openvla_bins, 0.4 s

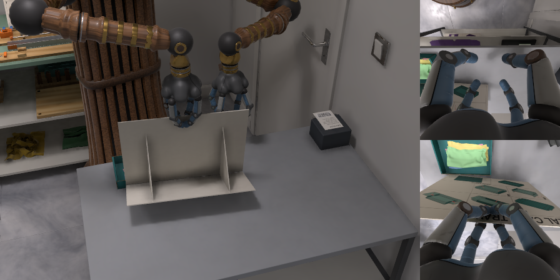R -85 -60 1686, 1 78 62, 87 30 -39, 3, tips 0 -10 175, 10 1 175, -2 12 177, -11 1 177. L 77 -99 1977, 3 83 56, 50 -50 71, 80, tips 0 50 179, 50 0 179, 0 -50 179, -50 0 179. Base. Camera 1296, -1 -78 -62

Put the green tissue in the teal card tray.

131 139 126 128 128 128 0 128 129 128 129 128 129 128 128 128 128 128 128 128 128 128 128 128 128 104 128 128 128 128 128 128 128 128 128 128 128 128 128 128 128
